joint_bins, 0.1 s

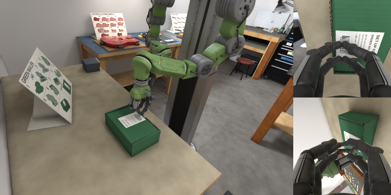R joints -56 -42 17 126 117 71 50, 377 -24 187, 84 18 -52, -55 19 -82, 19, tips 19 -17 146, 18 18 147, -18 18 146, -18 -18 147. L joints -21 -17 57 64 48 -131 -117, 447 59 109, 0 0 -100, 100 -9 0, 0, tips 19 6 145, 18 -7 146, -18 -7 146, -18 7 145. Torso joints 800. Base. Camera 886 510 611, -61 -57 -56, -72 68 9

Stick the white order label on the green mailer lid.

128 128 128 128 128 128 128 40 128 128 128 128 128 128 128 128 128 128 128 128 134 126 132 129 132 122 126 34 128 135 128 128 122 128 128 122 128 128 134 128 128 128 128 128
